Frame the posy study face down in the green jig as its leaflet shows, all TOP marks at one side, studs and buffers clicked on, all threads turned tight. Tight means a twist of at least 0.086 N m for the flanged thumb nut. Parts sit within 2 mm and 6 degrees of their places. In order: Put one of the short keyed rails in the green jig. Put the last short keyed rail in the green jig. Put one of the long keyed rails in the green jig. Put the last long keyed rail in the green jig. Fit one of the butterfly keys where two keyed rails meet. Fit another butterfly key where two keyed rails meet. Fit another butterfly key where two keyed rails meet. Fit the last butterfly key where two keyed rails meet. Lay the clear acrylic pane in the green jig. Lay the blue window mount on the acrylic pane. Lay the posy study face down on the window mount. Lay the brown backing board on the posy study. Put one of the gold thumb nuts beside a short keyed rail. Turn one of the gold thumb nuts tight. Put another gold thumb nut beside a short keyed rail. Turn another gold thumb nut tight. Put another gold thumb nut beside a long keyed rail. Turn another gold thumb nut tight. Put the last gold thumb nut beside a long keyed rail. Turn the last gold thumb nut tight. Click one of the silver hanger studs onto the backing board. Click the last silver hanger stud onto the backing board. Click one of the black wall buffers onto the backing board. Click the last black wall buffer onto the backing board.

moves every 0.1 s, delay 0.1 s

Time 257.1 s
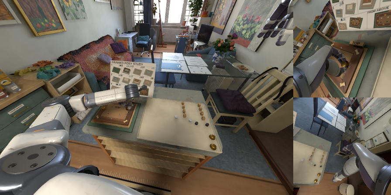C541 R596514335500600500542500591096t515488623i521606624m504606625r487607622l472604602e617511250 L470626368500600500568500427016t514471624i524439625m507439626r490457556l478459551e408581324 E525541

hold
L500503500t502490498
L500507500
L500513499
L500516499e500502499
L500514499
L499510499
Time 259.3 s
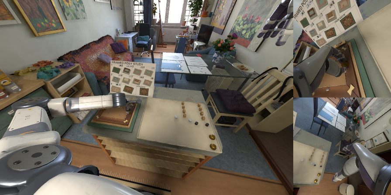C541 R596514335500600500542500591096t515488623i521606624m504606625r487607622l472604602e617511250 L470635368499600499494499400016t516470624i524439625m507439626r490457556l478459551e392573312 E525541

L499500500500542499500
L499501500500537499500m500507497
L499501501500536499500t500487496
L498500501500535499500
L499500501499534500500
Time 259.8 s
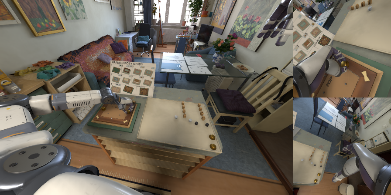C541 R596514335500600500542500591096t515488623i521606624m504606625r487607622l472604602e617511250 L470635367499600500425500433016t516470624i523438626m506439626r490457556l478459551e386565307 E525541

L499500501499535500500
L499500501500539499500
L499500500500542499500
L499500501499546500500e523512523
L499500501499553500500
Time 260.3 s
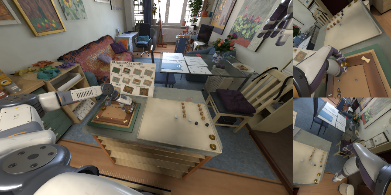C541 R596514335500600500542500591096t515488623i521606624m504606625r487607622l472604602e617511250 L469635367500600501400500493016t516469624i524438626m506439626r490457556l478459551e390569312 E525541

L499500501499557500500
L500500501499551500500
L500500501499540501500t499491497i499506498m500505498
L499500501500523501500t500497500i500502500m500502500
L499500501t500501500i500499500m500499500
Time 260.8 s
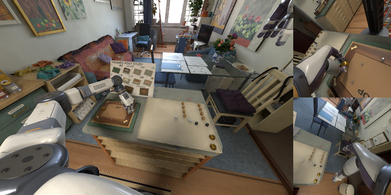C541 R596514335500600500542500591096t515488623i521606624m504606625r487607622l472604602e617511250 L470635367500600500429500571016t516469624i524438626m506438626r490457556l478459551e406575325 E525541

Lt500503500i500496500m500497500
Lt500505499i500494499m500494499r500500501
Lt500505500i500494499m500493499r500501502l501502503
Lt500503500i500496500m500494499r500502506l501502505
L501500500500501500500i500499500m500498500r500501504l500501504
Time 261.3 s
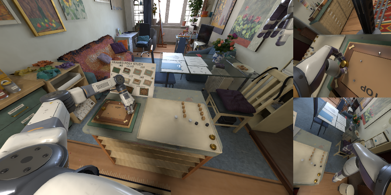C541 R596514335500600500542500591096t515488623i521606624m504606625r487607622l472604602e617511250 L469635368500600500435500576027t516474624i524432625m506432625r490458557l478459552e408576326 E525541

L500500500500497500500m500501500l500500502
L500500500500484500500r500502503l500500502e487496492
L499500499500468500500r500502504
L499500499500453500500
L499500499500445500500r500500502l500500502e461485469
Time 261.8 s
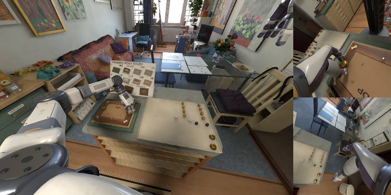C541 R596514335500600500542500591096t515488623i521606624m504606625r487607622l472604602e617511250 L469635368499600500425499566030t515475624i524431625m506431625r490460562l478461556e403574323 E525541

L500499499500446499500r500499501
L500499499501450499500r500499501
L501500499501454499500l501500501
L501500500500459499500
L500500499500463499500
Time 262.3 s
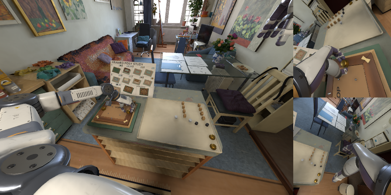C541 R596514335500600500542500591096t515488623i521606624m504606625r487607622l472604602e617511250 L469635368499600500403499475029t515475624i524431625m506431625r490460566l478461559e388567310 E525541

L500500499500465500500
L501499499500465500500
L501500500500465500500
L501500501501465500500e503510502
L501500501501460500500e507520505
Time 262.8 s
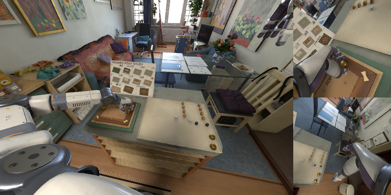C541 R596514335500600500542500591096t515488623i521606624m504606625r487607622l472604602e617511250 L469635367500600499432499427029t515475624i524431625m506431625r490460566l479461559e386565307 E525541

L500500501500450500500
L500500501500441500500t500496500i500504500m500504500
L501499501501437501500
L501500500500440501500i500504500m500504500
L501500500500449501500t499497500i500505500m500504500
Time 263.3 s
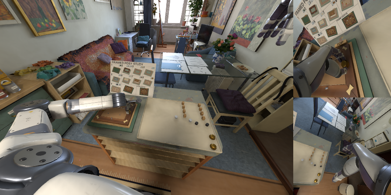C541 R596514335500600500542500591096t515488623i521606624m504606625r487607622l472604602e617511250 L470635368501600500521500402024t516473624i524434625m506434625r490460566l479461559e396579314 E525541

L501500500499463501500t500502500m500504500
L501500499499481502500i500505500m500505500
Li500505500m500499500
Li500505500m500499500
Lt500496499i499502499m500502499
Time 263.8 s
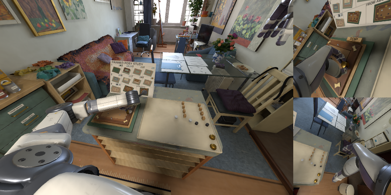C541 R596514335500600500542500591096t515488623i521606624m504606625r487607622l472604602e617511250 L470635367500600500568500427020t515474624i524439626m506438625r490460566l479461559e409589321 E525541

Lt501490498i499504498m500506498r500500498l500500498
L500501500t501489498m500506498r500500497
L500501500500512500500t500492498i499505498l501500497
L500500500500527499500r500500497
L499500500500543499500r500500497l501499498
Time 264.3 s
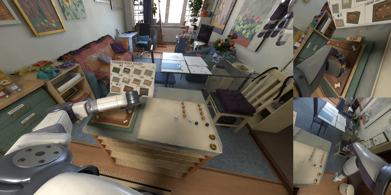C541 R596514335500600500542500591096t515488623i521606624m504606625r487607622l472604602e617511250 L470635367500600500564500423017t515471624i524440625m506439625r490460563l479461557e408588320 E525541

L499501500500554500500t501491498r500500497l500500498
L499501499500560500500t501489497i499505498m500505498r500500497l500500498
L499501499500561500500t501488497i499506498l500500498
L498500499500553499500r500499497l500499498e476467481
L498500500500545499500m499506498l500499498
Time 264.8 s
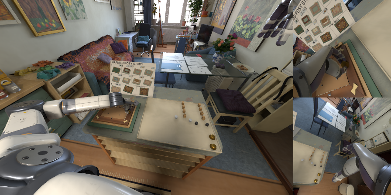C541 R596514335500600500542500591096t515488623i521606624m504606625r487607622l472604602e617511250 L470635367499600499488499401016t516471623i524440625m506440625r490460560l479460554e390574309 E525541

L498501500500539499500i498508498
L498501500500537499500r499499499l500499499
L498501501499536499500
L498501501499536500500
L498501501500536500500t499490497r500498499
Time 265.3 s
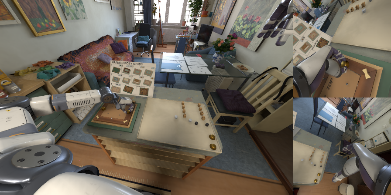C541 R596514335500600500542500591096t515488623i521606624m504606625r487607622l472604602e617511250 L470635367500600500419500441016t516470623i524439626m506440625r490459557l478458551e386567307 E525541

L498501501500539499500
L498501501500544499500
L499501502499547500500e524516523
L499501502499554500500
L499501502500557500500
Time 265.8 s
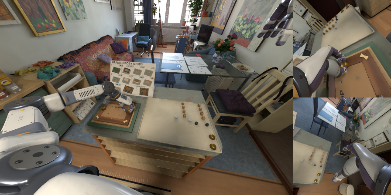C541 R596514335500600500542500591096t515488623i521606624m504606625r487607622l472604602e617511250 L470635367500600500400500509016t516470623i524439626m506440625r490457556l478458551e393573314 E525541

L499501502500552500500
L499500502499541501500t499493498i499506498m500504498
L499500502499523501500t500498500i500502500m500501500
Lt500501500i500499500m500499500
Lt500503500i500497500m500497500
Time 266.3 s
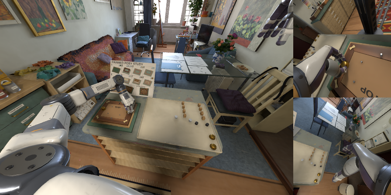C541 R596514335500600500542500591096t515488623i521606624m504606625r487607622l472604602e617511250 L470635368501600500435501576017t516471623i524439626m506439625r490457556l478458551e408579325 E525541

Lt500505500i500496500m500496500
Lt500503500
Lt500499500i500498500m500498500
Lt500499500i500497500m500497500r500500501l500500501
L500500499500497500500r500503503
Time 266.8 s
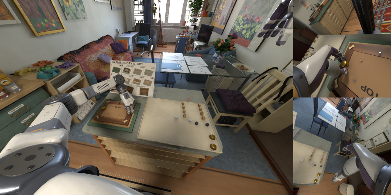C541 R596514335500600500542500591096t515488623i521606624m504606625r487607622l472604602e617511250 L470635368500600500435500576025t516474623i524434626m506434625r490457556l478458551e409579325 E525541

L500500499500484500500t499501501r500502506l501502505e487494493
L499500500500468500500m501499500r500500504l500501503
L499500500500453500500t500501501r500500503l501503504
L499500499500444500500t500501500i500500499r500500502l501502503
L499499499500444500500
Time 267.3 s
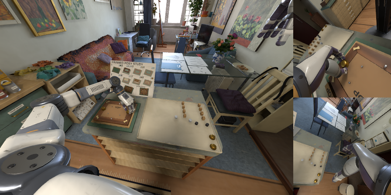C541 R596514335500600500542500591096t515488623i521606624m504606625r487607622l472604602e617511250 L469635368499600500411500545028t515475624i524431626m506431625r490459561l478460556e400576319 E525541

L500499499501448499500r500500502l500500502
L501500499501453499500r500500502
L501500499501459499500r500500502
L501499499500463500500l500499501
L501499499500465500500r500501501
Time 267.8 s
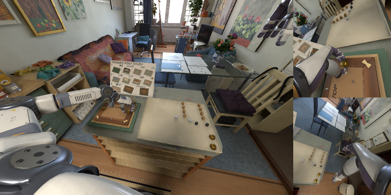C541 R596514335500600500542500591096t515488623i521606624m504606625r487607622l472604602e617511250 L469635368499600500408499460029t515475624i524431625m507431625r490459565l479462559e387568308 E525541

L501500500500464500500
L501500500500463500500
L501499501501462499500e503516500
L501499501501457500500
L500501500500448500500
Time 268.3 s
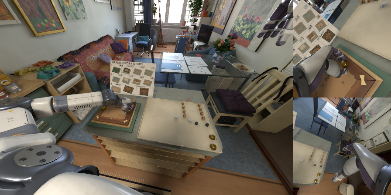C541 R596514335500600500542500591096t515488623i521606624m504606625r487607622l472604602e617511250 L470635367500600499450499413029t515475624i524431625m507431625r490460566l478461559e386570307 E525541

L500500501501442501500t500495500i500504500m500505500
L500500501500439501500
L501500501500442501500i500504500m500505500
L501500500500452501500t500496500i500504500m500506500
L501500499499467501500t500501500i500504500m500505500
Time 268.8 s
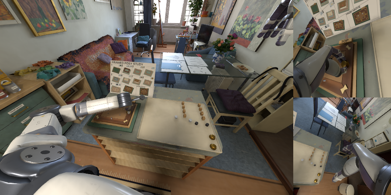C541 R596514335500600500542500591096t515488623i521606624m504606625r487607622l472604602e617511250 L470635367501600500544499410021t515472624i524435625m507436625r490460566l478461559e402588315 E525541

L500500499499484501500i500504500m500501499
Lt501498500i499500500m500503499
Lt501491498i499501499m500504498l500500499
Lt502487497i499504499m499507498r500500497l501500497
L500501500500502501500t501489497i499505498
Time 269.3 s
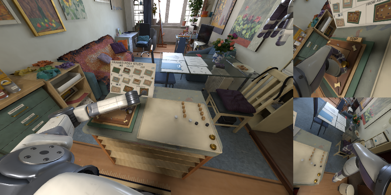C541 R596514335500600500542500591096t515488623i521606624m504606625r487607622l472604602e617511250 L470635367500600500568500427018t515471625i524437625m507438626r490460566l478461559e410594319 E525541

L500501501500514500500r500500497l501499497
L500500500499530500500r500500497l501500498
L499500500499546500500r500500497l500500498
L499501500500556500500r500500497l500500498
L499501499500561499500t500488497i500506499r500500497l500500498
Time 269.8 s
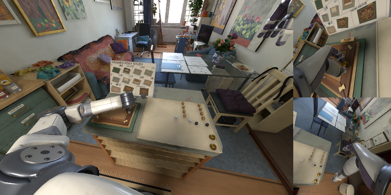C541 R596514335500600500542500591096t515488623i521606624m504606625r487607622l472604602e617511250 L470635367499600499537499407017t515471624i523438625m506440625r490460561l479460555e401588315 E525541

L500500499500560499500t500486496m500506497l500499498
L499500499500553499500i499508498m500507497r500499498l500499498e477463485
L499501500500543499500
L499501500499539499500l500499499
L499501500499538499500r499499499l500499499
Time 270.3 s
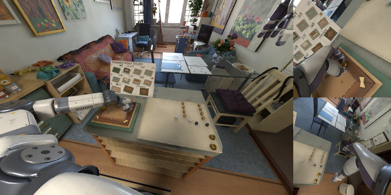C541 R596514335500600500542500591096t515488623i521606624m504606625r487607622l472604602e617511250 L470635367499600500445499416016t515470624i524438625m506440625r490460558l479459552e386570306 E525541

L499501501500537499500
L499501501500536499500
L499500500499538499500r500498499
L499500500499542500500
L500501500499547500500
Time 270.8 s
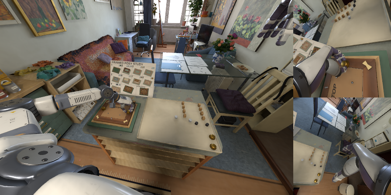C541 R596514335500600500542500591096t515488623i521606624m504606625r487607622l472604602e617511250 L469635368499600500405499468016t515470624i524438625m506440625r490458556l478458551e387571308 E525541

L500501501499552500500
L499501501499558499500
L499500501499555499500
L500500501499547500500t499488497e536504527
L499500501500531501500t500494499i499504499m500503499
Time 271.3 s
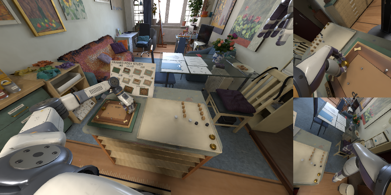C541 R596514335500600500542500591096t515488623i521606624m504606625r487607622l472604602e617511250 L470635368501600500417501555016t515469624i524437625m506440625r490457556l478458551e403581320 E525541

L499500501500515501500t500501500i500499500m500499500
L499500500t500502500i500497500m500498500
Lt500504500i500496500m500496500
Lt500505500i500495500m500493500r500501502l500501502
Lt501503500i500497500m500492499r500501504l501503503
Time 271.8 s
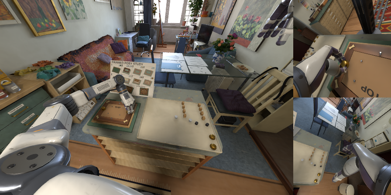C541 R596514335500600500542500591096t515488623i521606624m504606625r487607622l472604602e617511250 L470635368500600500435500576021t514472624i524434625m506437626r490457556l478458551e409581325 E525541

Lm500495499l501502505
Lm500499500r500501506l500501503
L500500500500491500500m500501500l500500502
L500500500500477500500r500501504l500500502
L499501500500460500500
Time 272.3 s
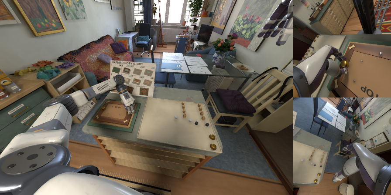C541 R596514335500600500542500591096t515488623i521606624m504606625r487607622l472604602e617511250 L470635368500600500434500576029t515475624i524431625m506430625r490459562l478461556e408581324 E525541

L499500499500447500500r500500502l501500502
L499499499500443500500e459478469
L500499499501446500500r500500501l500500502
L501499499501451499500
L501500499501456499500l500500501
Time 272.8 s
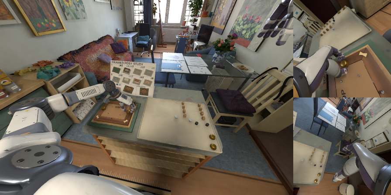C541 R596514335500600500542500591096t515488623i521606624m504606625r487607622l472604602e617511250 L469635368498600499400498498029t515475624i524431625m506431625r490459566l479461559e392574312 E525541

L500500500500461499500
L500500499500464499500
L501500499500464500500
L501500499501464500500e499505497
L502499500501463500500e503516499
